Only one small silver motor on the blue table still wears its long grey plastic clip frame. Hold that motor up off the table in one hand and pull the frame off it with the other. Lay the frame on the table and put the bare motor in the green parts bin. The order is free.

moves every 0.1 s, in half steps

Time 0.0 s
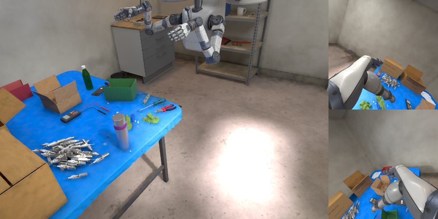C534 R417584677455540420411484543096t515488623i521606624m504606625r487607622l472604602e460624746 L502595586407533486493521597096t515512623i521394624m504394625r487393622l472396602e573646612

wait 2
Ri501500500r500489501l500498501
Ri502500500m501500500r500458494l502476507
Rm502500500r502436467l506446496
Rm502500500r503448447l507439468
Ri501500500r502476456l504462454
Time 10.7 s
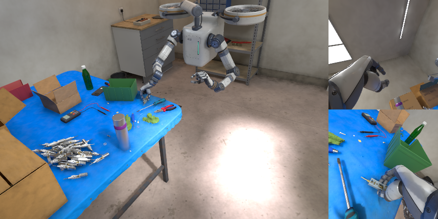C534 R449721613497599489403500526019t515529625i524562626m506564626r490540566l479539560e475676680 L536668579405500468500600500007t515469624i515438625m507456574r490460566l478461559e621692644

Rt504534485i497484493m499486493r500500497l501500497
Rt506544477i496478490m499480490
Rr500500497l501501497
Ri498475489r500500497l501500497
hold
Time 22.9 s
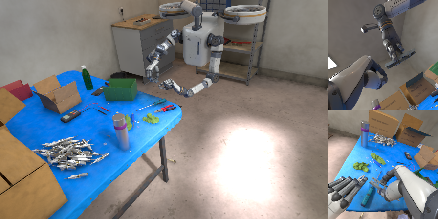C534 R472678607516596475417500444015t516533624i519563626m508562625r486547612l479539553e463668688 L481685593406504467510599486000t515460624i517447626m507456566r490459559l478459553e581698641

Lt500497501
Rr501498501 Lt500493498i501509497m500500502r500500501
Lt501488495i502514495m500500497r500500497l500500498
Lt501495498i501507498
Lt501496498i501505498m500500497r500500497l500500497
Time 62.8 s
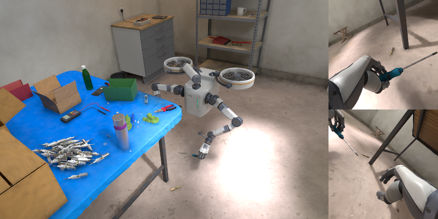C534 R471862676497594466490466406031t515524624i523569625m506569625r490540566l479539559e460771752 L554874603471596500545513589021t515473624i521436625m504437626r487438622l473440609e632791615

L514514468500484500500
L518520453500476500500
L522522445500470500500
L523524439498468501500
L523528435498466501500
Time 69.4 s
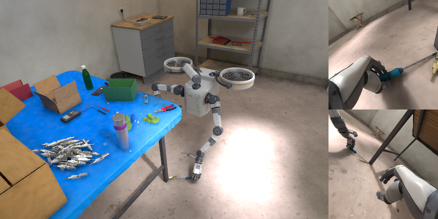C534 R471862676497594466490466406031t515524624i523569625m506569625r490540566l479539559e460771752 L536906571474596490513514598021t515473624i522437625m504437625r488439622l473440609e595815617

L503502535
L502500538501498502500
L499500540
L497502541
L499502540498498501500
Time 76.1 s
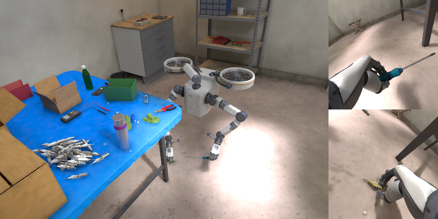C534 R491910628508600499495500400027t515526625i523568626m506568625r490540566l479539560e474812696 L576873596468595496526513596021t515473624i520437625m505437626r488439622l473440609e640779617

R499504498
R500504500
R500506500
R502508499
R502508499
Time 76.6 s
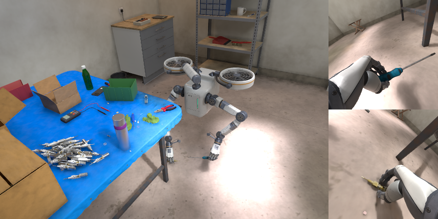C534 R491911627508600499495500400027t515526625i523568626m506568625r490540566l479539560e475813695 L576873596468595496526513596021t515473624i520437625m505437626r488439622l473440609e640779617

R500506500
R500508500
R498500501
hold
hold
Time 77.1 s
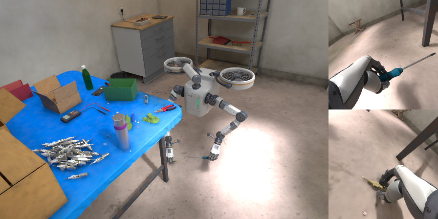C534 R491912627508600499495500400027t515526625i523568626m506568625r490540566l479539560e475814695 L576873596468595496526513596021t515473624i520437625m505437626r488439622l473440609e640779617

hold
Li501516494r500502500
hold
Rt500506500i500494500m500495500
hold
Rt500506500i500493500 Lt502476492i498514495m499504498r500504499
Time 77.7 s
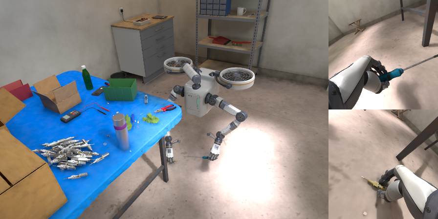C534 R491912627508600499495500400019t515530625i523563626m506565625r490540566l479539560e475814695 L576873596468595496526513596021t514473624i522437625m505437626r487438623l473440609e640779617

Rt500505500i500493500m500495500
Rt500505500i500493500m500495500
Rt500505500i500493499m500495500
Rt500500499i500498499m500495500
Rt500502499i500497499m500499500
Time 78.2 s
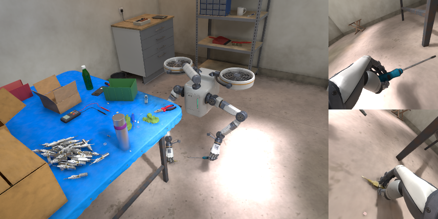C534 R491912627508600499495500400010t515533625i524557626m506559626r490540566l479539560e475814695 L576873596468595496526513596021t514473624i521437625m504437625r487439622l473440609e640779617

Rt500507498i499495499m500498499r500500499l500500499
Rt501511497i499494498m500498498r500500497l500500497 Lt503476492i500515495r500504499
Rm500497498l501500497
Rt501509498r500500497
Rr500500497l501501498
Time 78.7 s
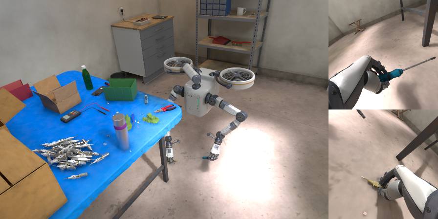C534 R491911627508600499495500400007t515535624i524556626m506558625r490540563l479539557e475814695 L576873596468595496526513596021t514473624i521437625m504437625r487440622l473440609e640779617

hold
hold
R500500500i499495499r500501498l500501498
hold
hold
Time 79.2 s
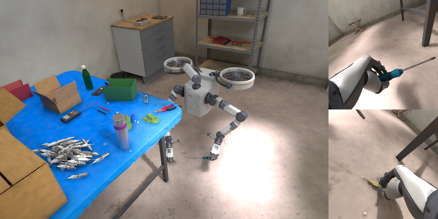C534 R491911627508600499495500400007t515535625i524556626m506559625r490541560l479541554e475813695 L576873596468595496526513596021t514473624i521437625m504437625r487440622l473440609e640779617

hold
R500500500
hold
Lt504476492
hold
Rt500506499i499496499
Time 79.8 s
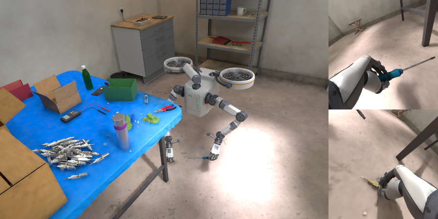C534 R491911627508600499495500400007t515535625i524556626m506558625r491541560l479541554e475813695 L576873596468595496526513596021t515473624i521437625m504437625r487440622l473440609e640779617

Rt500502500i500499500m500499500
R500502500t500499500i500501500m500501500
Rt500497500i500503500m500503500
R501502502t500495500i500505500m500505500
Rt500487499i501518499m500512500r500500502l500500502
Rt500489499i499516498m500509500l500500503
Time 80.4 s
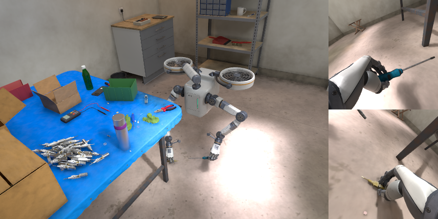C534 R491911627508600499495500400020t515529625i524563626m506564625r491541560l479541554e475814695 L576873596468595496526513596021t515473624i521437625m504437625r487440622l473440609e640779617

Rt500494499i499509499
Rt500499500i499500500r500500502
Rl500500502
Rr499500502
Rr499500502l500499501
R500498500r500500502l500499501
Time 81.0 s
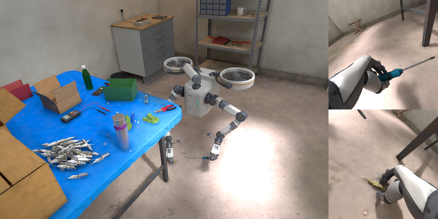C534 R491911627508600499495500400033t515523624i523570625m506570625r490541564l478541558e475814695 L576873596468595496526513596021t515473624i521437625m504437625r487440622l473440609e640779617

R500496500r500500502
hold
R502498499l501499501
R502498499
hold
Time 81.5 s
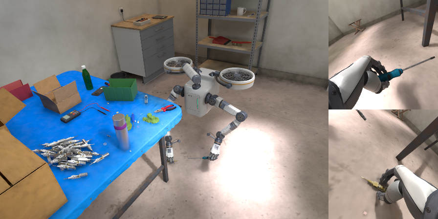C534 R491911627508600499495500400033t515523624i523570625m506570625r490541566l479539560e475813695 L576873596468595496526513596021t515473624i521437625m504437625r487440622l473440609e640779617

Li499516494m501504500r501504499
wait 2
R493498500501500502500
R486498500501500504500 Lm500504498r500502499
R478498501500500507500
R476498500500498507500
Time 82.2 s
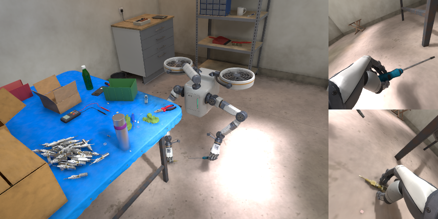C534 R488910628505600500495500400033t515523624i523570625m506570625r490541566l479539560e474812695 L576873596468595496526513596021t515473624i521437625m504437626r487441622l473440609e640779617

R473498500500498507500
R477500502502500506500
R487504502
R493506500
hold
